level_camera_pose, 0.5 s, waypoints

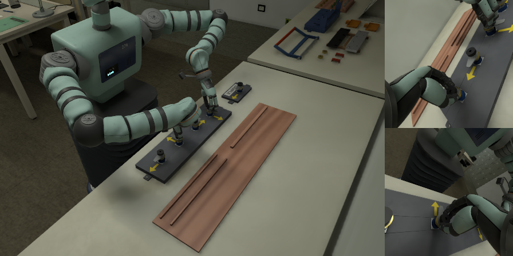R -84 743 835, -1 100 0, -28 0 96, 17, tips 12 25 104, 20 55 105, 5 54 105. L 36 744 1008, 0 100 1, -54 -1 84, 17, tips 14 -26 104, 20 -55 105, 5 -57 105. Base. Camera 795, -3 65 76, 100 5 0
R479686459499600500472500596017t500500500i500500500m500500500 L509686502500600501446499584017t500500500i500500500m500500500 B500500500

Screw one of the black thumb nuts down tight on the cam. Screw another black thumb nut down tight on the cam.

R479686459499600499567501574003t501502500i500498499m500499500 L509686502501600500544499590002t499491498i500506499m500506499
